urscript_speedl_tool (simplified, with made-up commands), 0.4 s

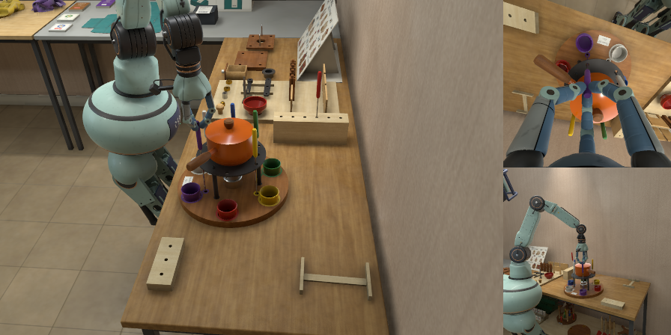R -163 622 984, 2 100 0, 35 -1 94, 6, tips 0 -10 146, 10 5 146, -10 6 146. Base. Camera 882, -2 62 79, 100 3 0

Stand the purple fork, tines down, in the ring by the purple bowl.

speedl(in_tool([-0.001, 0.002, 0.023, 0.00, 0.00, 0.00]), a=5)
rq_move(222)
set_thumb([0.000, 0.000, 0.000])
set_index([0.000, 0.000, 0.000])
set_middle([0.000, 0.000, 0.000])
set_base([0.000, 0.000, 0.000])
